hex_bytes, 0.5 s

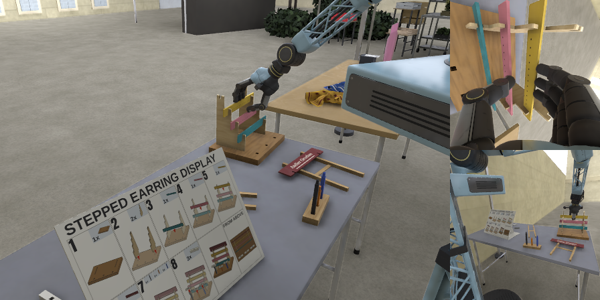R 92 467 1410, -56 77 32, -66 -64 38, 38, tips 0 -32 176, 30 30 178, 0 30 178, -30 30 178. Base. Camera 662, 1 44 90, 100 -1 0

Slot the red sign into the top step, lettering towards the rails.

86068D5C79617F3864A2D8007738028008BB8018008BC8088008B4804800800800
